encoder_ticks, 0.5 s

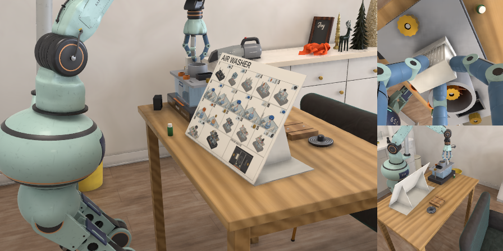R joints -28 28 81 -3 63 89, 480 260 206, -2 1 -100, 51 -86 -2, 29, tips 0 -23 146, 18 10 146, -20 11 146. Torso joints 259. Base. Camera -34 -1283 496, 28 90 -34, 95 -31 -4
1730,2370,2975,2009,2768,3057,29,0,-23,146,18,10,146,-20,11,146,259,0,0,2048

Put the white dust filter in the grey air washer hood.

1731,2374,2980,2008,2758,3057,14,0,-17,144,14,8,144,-13,5,143,259,0,0,2048
